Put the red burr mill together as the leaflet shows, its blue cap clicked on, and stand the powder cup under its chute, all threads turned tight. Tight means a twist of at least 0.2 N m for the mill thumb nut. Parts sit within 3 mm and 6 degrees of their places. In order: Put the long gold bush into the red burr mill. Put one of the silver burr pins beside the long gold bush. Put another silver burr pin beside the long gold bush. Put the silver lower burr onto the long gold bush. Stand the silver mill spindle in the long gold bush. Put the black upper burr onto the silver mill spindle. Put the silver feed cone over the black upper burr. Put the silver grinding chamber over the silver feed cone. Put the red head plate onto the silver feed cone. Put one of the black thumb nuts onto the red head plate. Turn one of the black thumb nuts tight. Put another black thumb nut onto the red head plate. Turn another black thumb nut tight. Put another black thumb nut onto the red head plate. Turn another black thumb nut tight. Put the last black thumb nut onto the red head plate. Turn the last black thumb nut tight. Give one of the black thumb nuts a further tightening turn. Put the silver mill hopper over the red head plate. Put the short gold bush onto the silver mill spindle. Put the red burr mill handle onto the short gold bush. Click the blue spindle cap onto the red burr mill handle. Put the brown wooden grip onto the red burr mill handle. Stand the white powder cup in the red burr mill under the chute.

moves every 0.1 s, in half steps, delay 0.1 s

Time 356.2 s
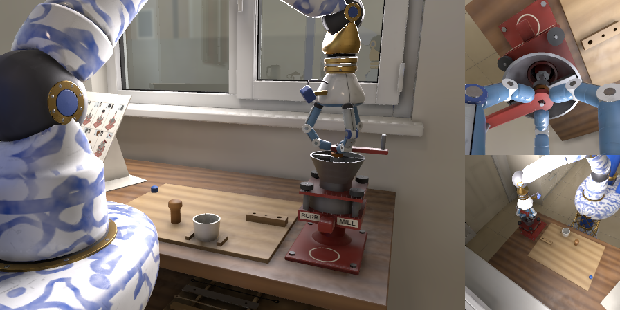C513 R553539433503600500485501599021t500481631i516508631m484508631e477450410

R500508500
hold
Rt500503499i496498498m505497498
R500498500t500500501i499500500m501500500
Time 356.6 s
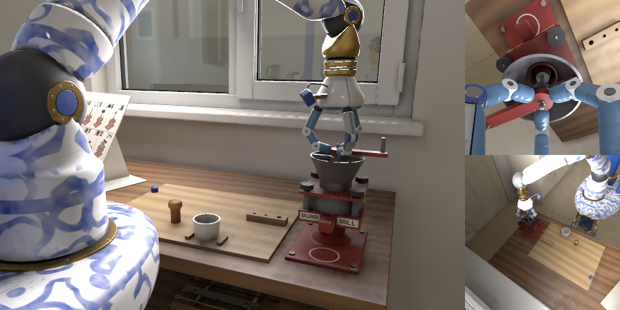C513 R553540433504600500485501599021t500481631i516508631m484508631e478451411

Rt500499500i501500500m499500500
Rt500498499i501501500m499501499
Rt500498499i502501500m498501499
Rt500497500i503502500
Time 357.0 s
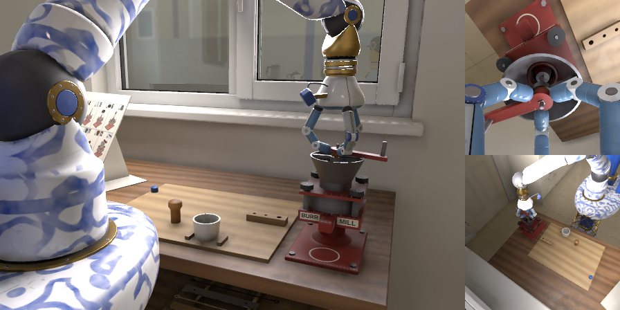C513 R553540433504600500485501599025t500478631i518509631m482509631e478450411

Rt500495501i505504501m495504501
hold
Ri503503501
hold
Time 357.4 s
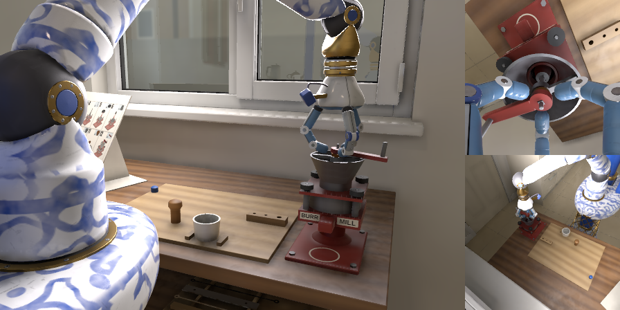C513 R553540433504600500485501599036t500474632i522512632m477513632e477450411

hold
hold
R496490502
R492476505
R475472516t500501500m501500500
